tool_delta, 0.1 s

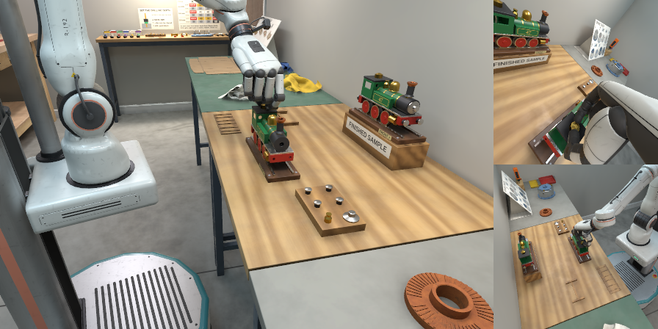R 51 287 842, 1 100 1, 55 0 -84, 6, tips 25 46 155, 26 83 156, 9 64 89, -14 61 79, -31 59 72. Base. Camera 1260, 0 48 88, 100 -1 0

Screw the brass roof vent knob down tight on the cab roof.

R500498502500498552494t501507497i501492497m500500500r500500500l501500500 B500500500
